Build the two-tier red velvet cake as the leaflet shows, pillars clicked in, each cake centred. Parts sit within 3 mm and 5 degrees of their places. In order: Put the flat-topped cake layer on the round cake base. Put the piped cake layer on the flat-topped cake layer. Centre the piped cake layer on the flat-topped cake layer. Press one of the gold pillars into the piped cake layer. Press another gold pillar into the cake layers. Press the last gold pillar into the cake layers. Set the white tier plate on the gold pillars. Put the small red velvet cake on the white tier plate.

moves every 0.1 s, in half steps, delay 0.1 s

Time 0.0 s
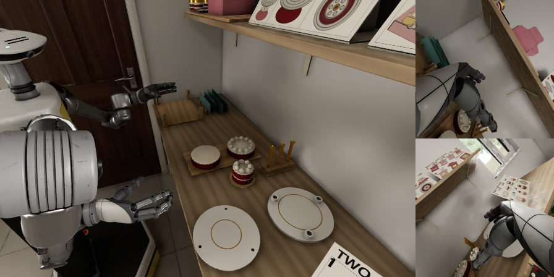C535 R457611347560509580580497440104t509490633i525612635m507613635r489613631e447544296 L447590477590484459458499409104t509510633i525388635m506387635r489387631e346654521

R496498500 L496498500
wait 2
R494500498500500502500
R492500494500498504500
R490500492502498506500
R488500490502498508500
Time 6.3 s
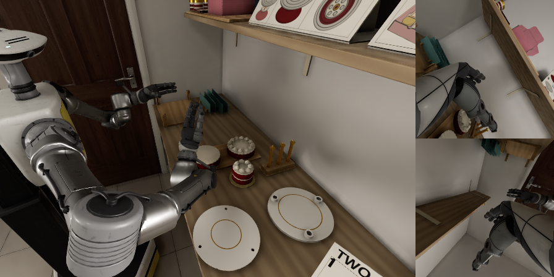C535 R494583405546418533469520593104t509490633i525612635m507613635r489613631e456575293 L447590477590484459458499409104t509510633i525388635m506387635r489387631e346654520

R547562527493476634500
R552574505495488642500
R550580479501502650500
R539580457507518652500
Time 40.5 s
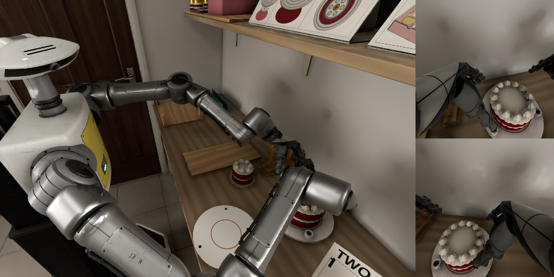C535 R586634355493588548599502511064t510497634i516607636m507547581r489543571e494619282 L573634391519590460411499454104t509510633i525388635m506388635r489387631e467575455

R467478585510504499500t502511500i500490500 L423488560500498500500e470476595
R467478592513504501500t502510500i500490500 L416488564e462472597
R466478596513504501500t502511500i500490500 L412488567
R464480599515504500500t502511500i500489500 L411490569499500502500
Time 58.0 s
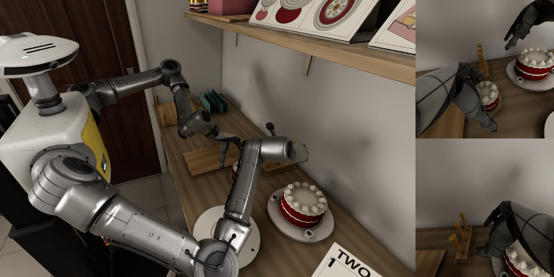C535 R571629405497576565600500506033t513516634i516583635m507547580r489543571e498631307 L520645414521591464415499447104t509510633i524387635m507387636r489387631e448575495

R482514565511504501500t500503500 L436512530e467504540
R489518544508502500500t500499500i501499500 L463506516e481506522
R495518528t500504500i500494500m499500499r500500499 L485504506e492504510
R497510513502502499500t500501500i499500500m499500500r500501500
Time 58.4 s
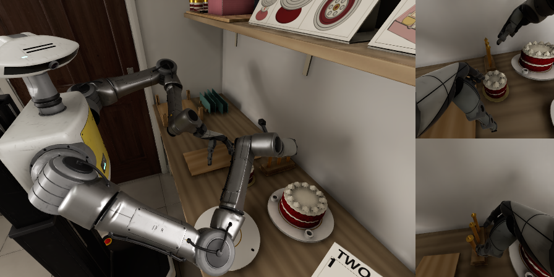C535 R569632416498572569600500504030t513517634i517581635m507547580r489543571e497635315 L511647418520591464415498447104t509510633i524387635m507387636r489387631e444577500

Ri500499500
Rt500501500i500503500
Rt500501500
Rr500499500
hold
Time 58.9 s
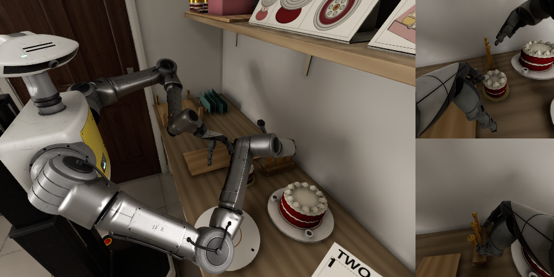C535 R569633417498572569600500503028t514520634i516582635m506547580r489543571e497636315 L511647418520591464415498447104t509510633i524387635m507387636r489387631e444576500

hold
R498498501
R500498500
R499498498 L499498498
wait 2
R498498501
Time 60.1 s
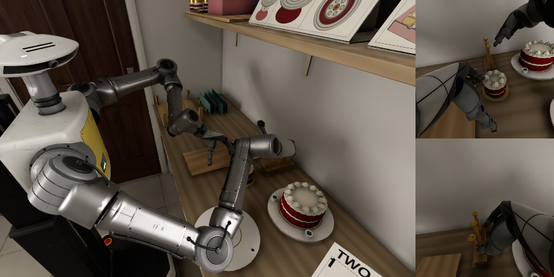C535 R569636419498572569600500503024t514523634i517579635m506547580r489543571e496637319 L512647418520591464415498447104t509510633i524387635m507387636r489387631e444576500

R494542541t501504500i500495500
R494532533i500495500
R495518520502500499500t500504500i499495500
R496506509t500504500i499495500
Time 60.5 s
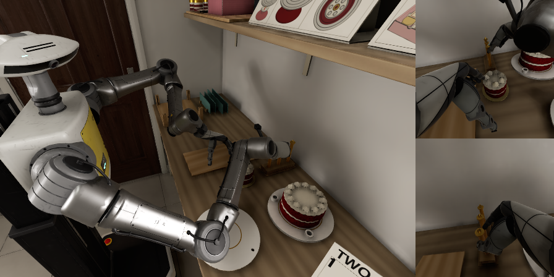C535 R569644427498572569600500503017t515527634i517574636m506547580r489543571e494641324 L512647418520591464415498447104t509510633i524387635m507387636r489387631e444576500

R498500501500500500500i500495500
Rt501504500i501494500
Rt501504500i501494500
Ri500494500
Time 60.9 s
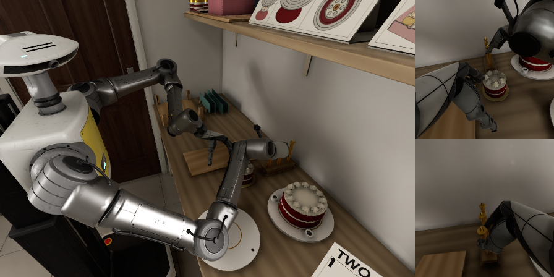C535 R569645428498572570600500503009t515531634i517568636m506547580r489543571e494641325 L512647418520591464415498447104t509510633i524387635m507387636r489387631e444576500

Rt501504500i500494500
Rt500504500i500494500
Rt500506498i501492497
Rt502523491i504476489m500500497r500501497
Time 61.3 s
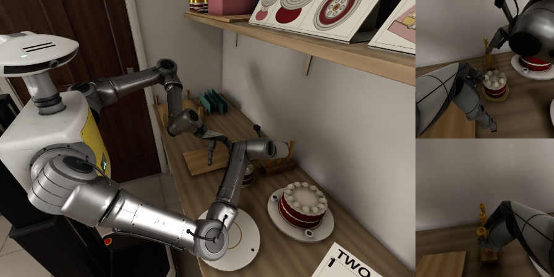C535 R569644428498572570600500503005t516534635i517563637m506547580r489543571e494641325 L512647418520591464415498447104t509510633i524387635m507387636r489387631e444576500

R498488501t505538482i508464479r500500497
R498468501t505541479i506461475m501500496r500500497
R498446499500502500500t505539480i503460474m501500497r500500497
R497426497t506540479i507460475m500500497r500500497
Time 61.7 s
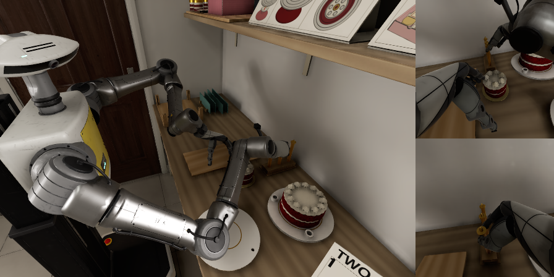C535 R569641428498572570600500503001t516536634i519560635m507547577r489543568e495638325 L512647418520591464415498447104t509510633i524387635m507387636r489387631e444576500

R495412489500504500500t506541479i508461476m500500497r500500497e527460501
R494404479500508500500t506541479m500500497r500501497e528456495
R492414456500510500500t506541479m500500497r500501497
R490436432500512500500t506541479m500500497r500501497
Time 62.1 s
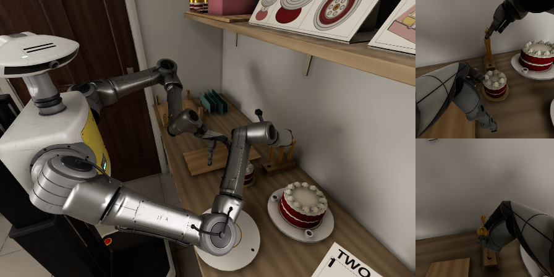C535 R568622424501572570600500498001t516536634i517560635m507547573r489544564e500631323 L512647418520591464415498447104t509510633i524387635m507387636r489387631e444576500

R490466409498514501500t506541479m500500497r500501497
R489490399500514500500t506541479m500500497
R488506395500512500500t506541479m500501497r500501498
R488516395500510500500t506541479r500501499
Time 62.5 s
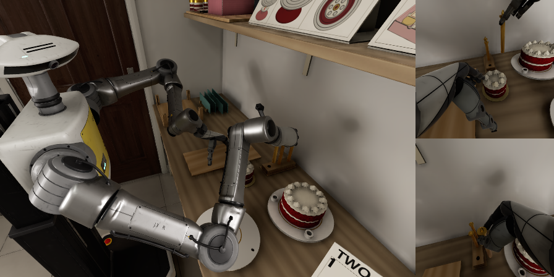C535 R566617405509571570599500488001t516536634i517560635m507547569r489545561e497633309 L512647418520591464415498447104t509510633i524387635m507387636r489387631e444576500

R489526404498508501500t506541479m500501499e469520421
R490538416498508501500t506541479e465522431
R494546438498506501500t506541479e464526450
R495550460500506500500t506541479e467528470
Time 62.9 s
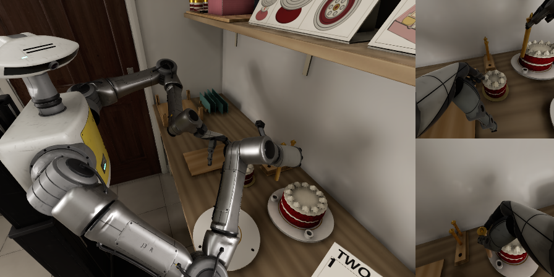C535 R564623386513572568598499482002t516536634i517560635m507548568r489546560e489638294 L512647418520591464415498447104t509510633i524387635m507387636r489387631e444576500

R495550481t506541479
R497544495t506541479
R496532501t506541479
R496520501t506541479
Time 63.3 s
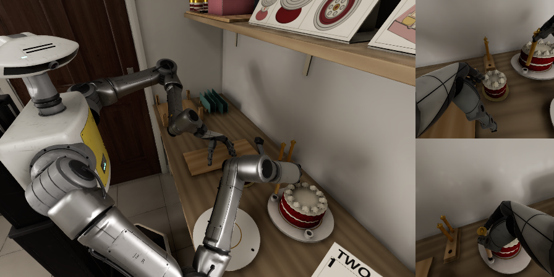C535 R564633382514572568598500480002t516536634i517561635m507548568r489546560e484643292 L512647418520591464415498447104t509510633i524387635m507387636r489387631e444576500

R498514499t506541479
R498510501t506541479
R498506501500502500500t506541479
Rt506541479
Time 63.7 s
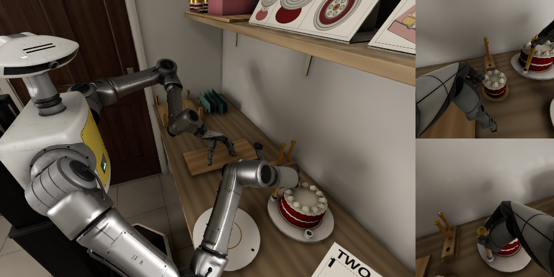C535 R564636382514572568598500480002t516536634i517561635m507548568r489546560e483645292 L512647418520591464415498447104t509510633i524387635m507387636r489387631e444576500

Rt506541479
Rt506541479
Rt506541479
Rt506541479
Rt506541479
R499500502t506541479
R499504504502500499500t506541479
R499506504t506541479
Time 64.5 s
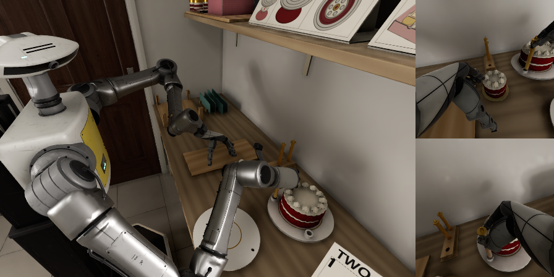C535 R564637383515571568598500479002t516536634i517561635m507548568r489546560e483645292 L512647418520591464415498447104t509510633i524387635m507387636r489387631e444576500

R499504502t506541479
R498504501t506541479
R498508501t506541478
R498508501t506541478
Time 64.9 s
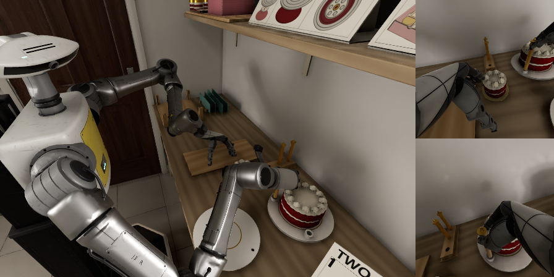C535 R565639383515571569598500479002t516536634i517561635m507548568r489546560e482646293 L512647418520591464415498447104t509510633i524387635m507387636r489387631e444576500

Rt506541479
Rt506541479
Rt506540479
Rt506541479
R496504501t506541479
R496518501t506541479
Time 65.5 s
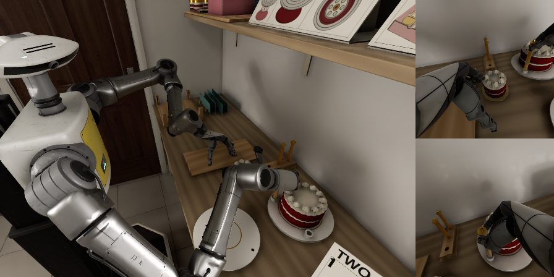C535 R565640383515571569598500479002t516536634i517561635m507548568r489546560e481647293 L512647418520591464415498447104t509510633i524387635m507387636r489387631e444576500

R498526501t506541479
R498526499t506541479
R496522501t505540479
R498524501t505540479
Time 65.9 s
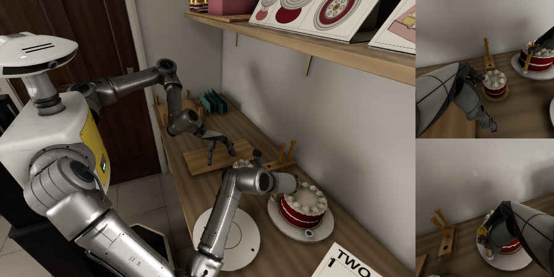C535 R564643383516570569598499479002t516537633i518561635m507548568r489546560e480649293 L511647418520591464415498447104t509510633i524387635m507387636r489387631e444576500

Rt505540479i509460475
Rt505539479
R501518502t505539479
R500508500t505539479
R498500501t505539479
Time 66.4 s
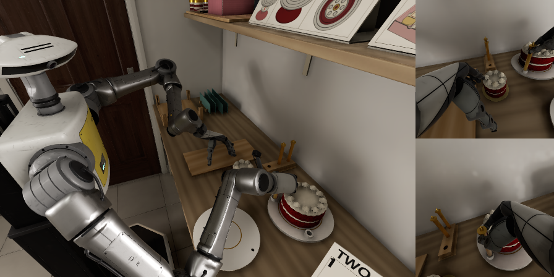C535 R564643383516571569598499479001t516537633i518561635m507548568r489546560e480649293 L511647418520591464415498447104t509510633i524387635m507387636r489387631e444577500

R498494501t505540479
R498490501t505540479
Rt505540479
Rt505540479
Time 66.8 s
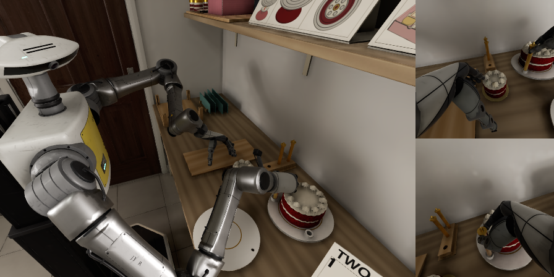C535 R565643383515571569598500479002t516536633i517561635m507548568r489546560e480648293 L512647418520591464415498447104t509510633i524387635m507387636r489387631e444576500

Rt505540479
Rt505540479
Rt505540479
Rt505540479
Rt505540479
Rt502522492i504478490
R496496499t500499500i500499500
Ri500501500
R496498501
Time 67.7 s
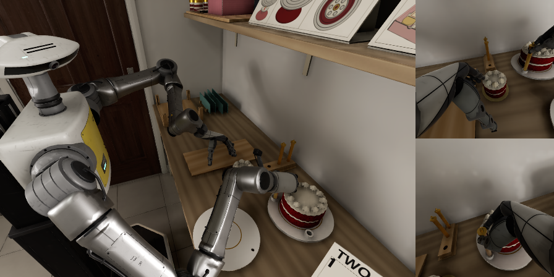C535 R565643383515571569598500479003t516535634i519561635m507548568r489546560e480648293 L512647418520591464415498447104t509510633i524387635m507387636r489387631e444576500

R498500501t500500499i499500499
Ri500500499
Rt499496500i499504500m500500501
Rt499493501i499510500m500500502r500498505
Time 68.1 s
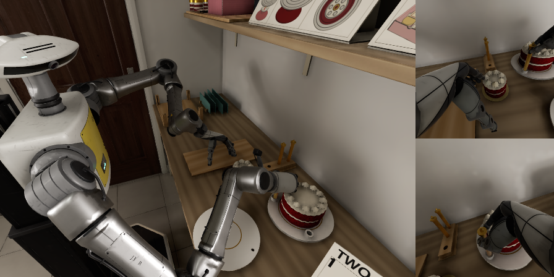C535 R565643383515571569598500479006t516533633i517564635m507548568r489546560e480648293 L512647418520591464415498447104t509510633i524387635m507387636r489387631e444576500

R496496499t498490501i499513500m500499507
Rt498490500i499512500m500499505r500499506
R496490493t499491500i500510500m500499508r500499506
R495478483t499495500m500500506r500499506e505484482
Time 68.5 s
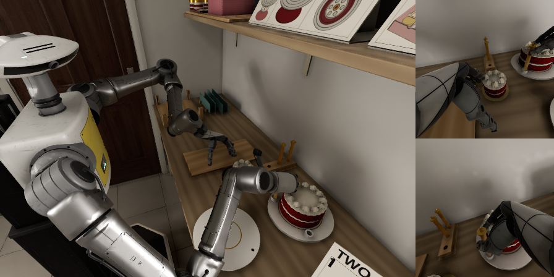C535 R564642382515571569598500479023t514523634i516578635m507547574r489544566e480648292 L512647418520591464415498447104t509510633i524387635m507387636r489387631e444576500

R493464473
R492452469
R491446473500498500500m499500501
R493438483
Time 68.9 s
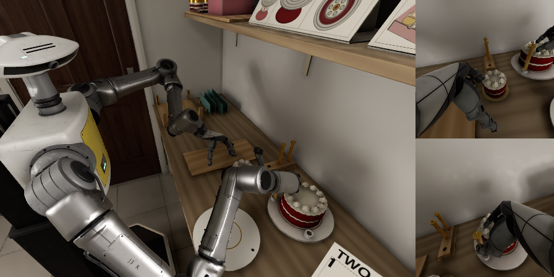C535 R563635377515571569598500479029t513519634i516582635m507547579r489543571e482643287 L512647418520591464415498447104t509510633i524387635m507387636r489387631e444576500

R499444496500496500500m500500501
R506460507
R513476517500494500500
R518486528498492501500
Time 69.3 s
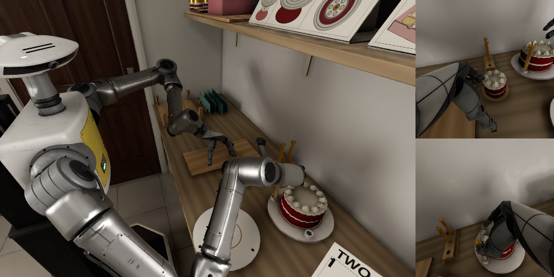C535 R564625376513571569598500481029t513519634i516582635m507547580r489543571e486638287 L512647418520591464415498447104t509510633i524387635m507387636r489387631e444576500

R527494547498488501500
R538502571500486500500
R543508590500484500500
R542508601499486498500
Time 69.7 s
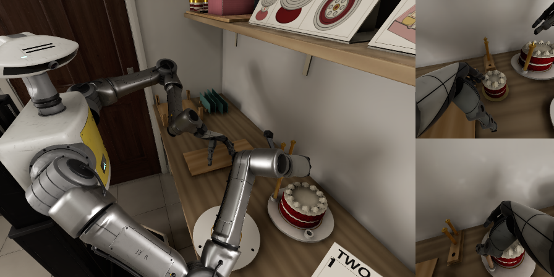C535 R571625388506571570600501491029t513519634i516582635m507547580r489543571e493634298 L512647418520591464415498447104t509510633i524387635m507387636r489387631e444576500

R536508602499488498500
R532508603499488498500
R525512595499490498500e524478581
R518518582499492498500
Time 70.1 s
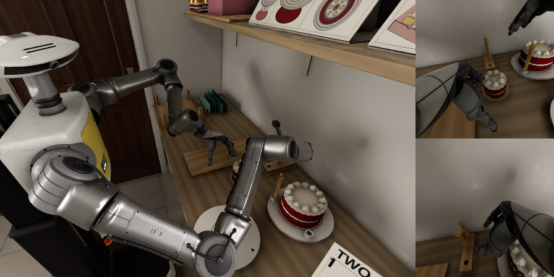C535 R580627409499572569600501501029t513519634i516582635m507547580r489543571e500630316 L512647418520591464415498447104t509510633i524387635m507387636r489387631e444576500

R510522561
R503522543502498499500
R499516525
R497508511
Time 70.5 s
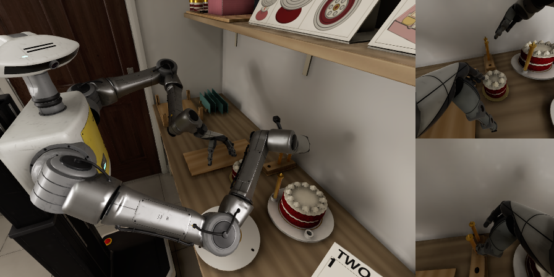C535 R582632421496572569600501505029t513519634i516582635m507547580r489543571e501630324 L512647418520591464415498447104t509510633i524387635m507387636r489387631e444576500

hold
hold
hold
R497512513499500498500t501503500i500497500
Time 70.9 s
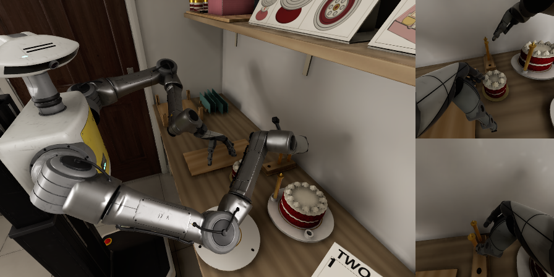C535 R582633422497572570600500504029t513519634i516582635m507547580r489543571e501630324 L512647418520591464415498447104t509510633i524387635m507387636r489387631e444576500

R498530530t501505500i500496500
R496540540i500496500
R495542543t501504500i500496500
R493536537t501503500i500496500
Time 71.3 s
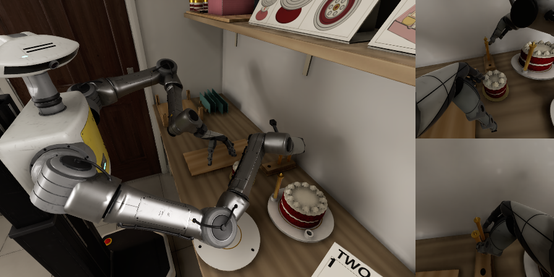C535 R582641429497572569600500505022t514524634i517578635m507547580r489543571e499633331 L512647418520591464415498447104t509510633i524387635m507387636r489387631e444576500

R495526526t501503500i500496500
R497512513t501503500i500496500
Rt501503500i500496500
Rt501503500i500496500
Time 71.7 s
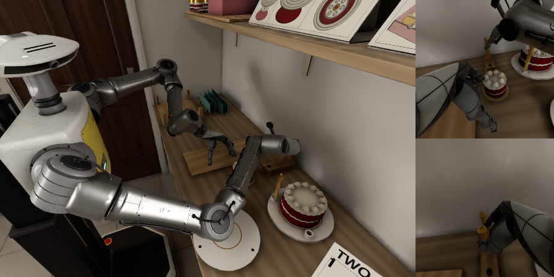C535 R582645433497572569600500505017t515527634i517573635m507547580r489543571e498634334 L512647418520591464415498447104t509510633i524387635m507387636r489387631e444576500

Rt501503500i500496500
Rt501503500i500496500
Rt501503500i500496500
Rt501503500i500496500
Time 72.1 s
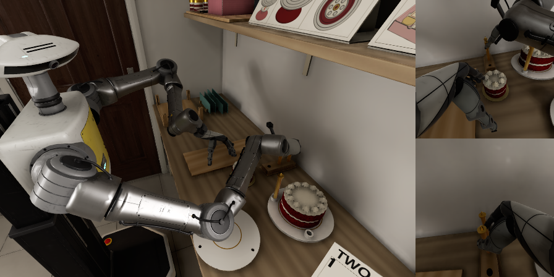C535 R582644433497572569600500505011t515531634i517568635m507547580r489543571e498634334 L512647418520591464415498447104t509510633i524387635m507387636r489387631e444576500

Rt500503500i500496500
Rt500503500i500495500
Rt500503500i500495500
Rt501504500i501495500
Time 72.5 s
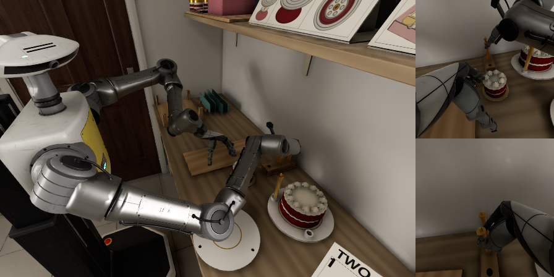C535 R582644433497572569600500505006t516534634i517564636m507547580r489543571e498634334 L512647418520591464415498447104t509510633i524387635m507387636r489387631e444576500

R498494499t500507498i501493497m500500499
R498478499500502500500t502523492i504477490m500500497r500501498
R498460499500504500500t504538482i507464479m500500496r500500497
R498438499500506500500t505541479i508462477r500500497
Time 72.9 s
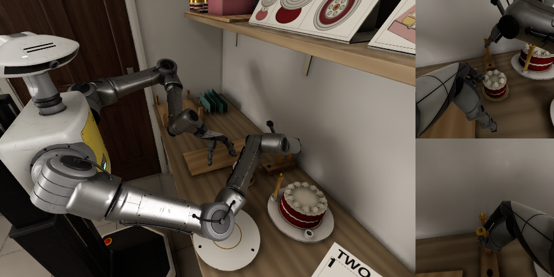C535 R582641432498572569600500503002t516536634i517561635m507548578r489544569e499633334 L512647418520591464415498447104t509510633i524387635m507387636r489387631e444576500

R500424492500508500500t505541478i508461476m500500497r500500497e519466503
R506414478498514501500t505540479i508461476m500500497r500500497
R516416458498518501500t505540479m500500497r500500497
R525430439500520500500t505539480m500500497r500501497
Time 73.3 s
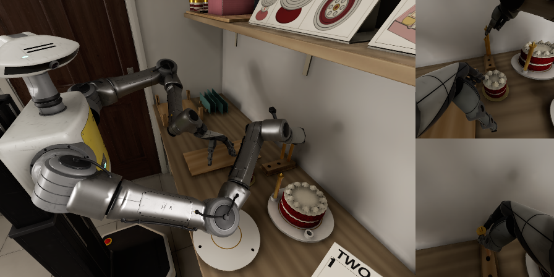C535 R584624428505572569600500493001t516537633i518562635m507548574r489544566e503626333 L512647418520591464415498447104t509510633i524387635m507387636r489387631e444576500

R533452423500524500500t505539480m500500497r500501497
R539470413500526500500t505539480m500500497r500501497
R540484411500526500500t505539480m500500497r500501497e503494464
R540494409500528500500t505539480m500500497e501498465
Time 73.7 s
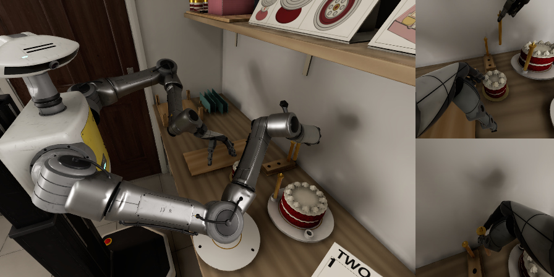C535 R592617410517572567597500475002t516537633i518562635m507548571r489545562e504624326 L512647418520591464415498447104t509510633i524387635m507387636r489387631e444576500

R540500409499530498500t505539480m500501497r500501498e500500471
R538510411498534499500t505539480r500501499e496506478
R537520413498536501500t505539480e495508483
R532532425500534500500t505539480
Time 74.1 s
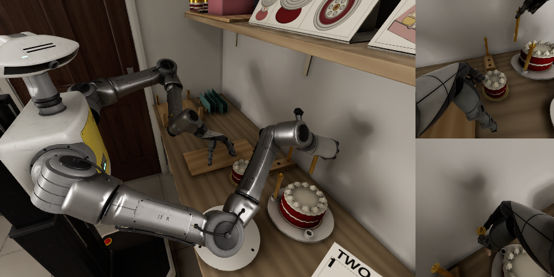C535 R600619393530572562590500456002t516537633i518562635m507549568r489546560e503625321 L512647418520591464415498447104t509510633i524387635m507387636r489387631e444576500

R527542437500532500500t505539480
R517548456500526500500t505539480
R510548475499518498500t505539480
R502544491498510499500t505539480
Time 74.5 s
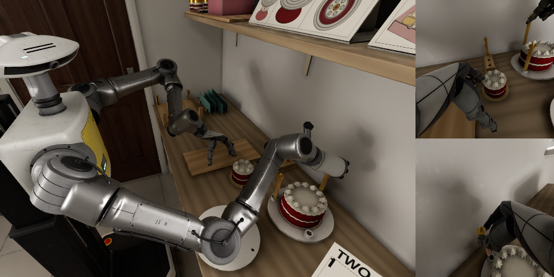C535 R606629380543572555578500438002t516537633i518562635m507549568r489546560e500630319 L512647418520591464415498447104t509510633i524387635m507387636r489387631e444576500

R498534499498506501500t505539480
R496524501t505539480
R498518501t505539480
R498510501t505539480
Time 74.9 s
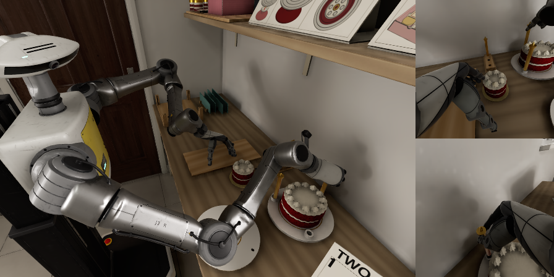C535 R607635380544573553577500436002t516537633i518562635m507549568r489546560e499633319 L512647418520591464415498447104t509510633i524387635m507387636r489387631e444576500

R496506501t505539480
R496502501t505539480
Rt505539480
Rt505539480
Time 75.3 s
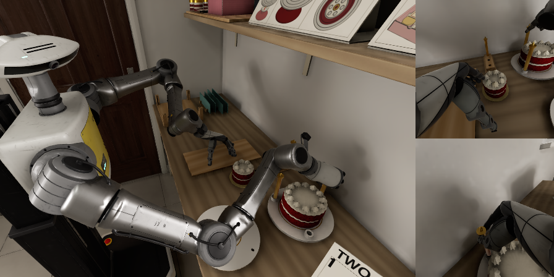C535 R607637380544573553577500436002t516537633i518562635m507549568r489546560e498634319 L512647418520591464415498447104t509510633i524387635m507387636r489387631e444576500

Rt505539480
Rt505539480
Rt505539480
Rt505539480
R498500501502500499500t505539480
R499502498504500501500t505539480
Rt505539480
Rt505539480
Rt505539480
